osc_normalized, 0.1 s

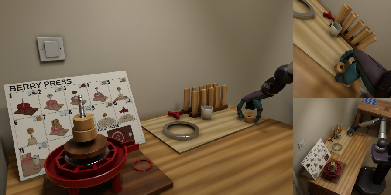R 428 -426 32, 0 0 -100, 99 -17 0, 53, tips 15 13 124, 24 81 125, 6 81 125, -10 40 66, -21 39 60. Base. Camera 187 526 402, 64 -71 -29, -75 -66 -3

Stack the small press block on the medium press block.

[0.000, 0.000, 0.000, 0.000, 0.000, 0.000, 0.01, -0.001, 0.033, 0.000, 0.001, -0.033, 0.000, 0.000, -0.027, 0.000, 0.000, 0.000, 0.000, 0.000, 0.000, 0.000, 0.000, 0.000, 0.000]
